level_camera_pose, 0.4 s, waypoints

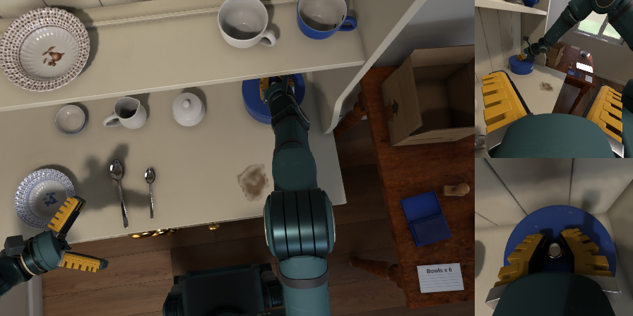R 100 935 379, -11 64 76, 99 -2 16, 17. L -264 716 -2, 90 7 42, 43 -6 -90, 87. Camera 1028, 0 98 19, 100 0 0
R525734345489564576599498516017 L434679249590507542543494410087

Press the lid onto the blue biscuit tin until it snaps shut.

R525734345488564576599499516043
